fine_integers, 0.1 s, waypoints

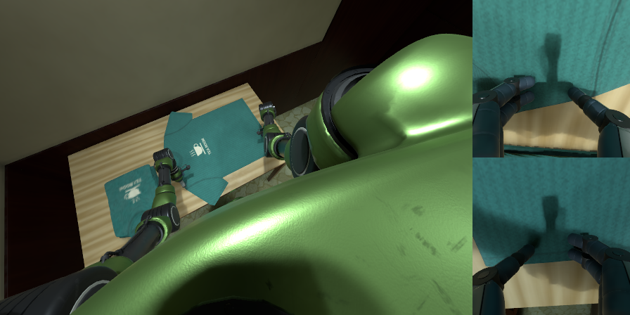R 416 -476 18, 0 0 -100, 100 -5 0, 44, tips 0 -31 145, 12 30 147, -12 30 147. L 449 131 18, 1 0 -100, -100 5 -1, 44, tips 0 31 145, 12 -30 146, -12 -30 146. Base. Camera 81 -30 975, 31 -19 -93, -52 -85 0
41570,-47584,1815,22777,21578,18,4430,0,-3140,14550,1152,2999,14651,-1152,2999,14653,44870,13078,1762,-21574,22775,-90,4443,0,3140,14536,1152,-3015,14622,-1151,-3012,14621,0,0,0

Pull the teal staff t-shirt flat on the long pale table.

41570,-47584,1615,22795,21590,-19,4468,0,-3127,14524,1151,2901,14651,-1152,2902,14653,44834,13090,1650,-21596,22774,-82,4491,0,3039,14535,1152,-3075,14686,-1151,-3075,14687,0,-1,0
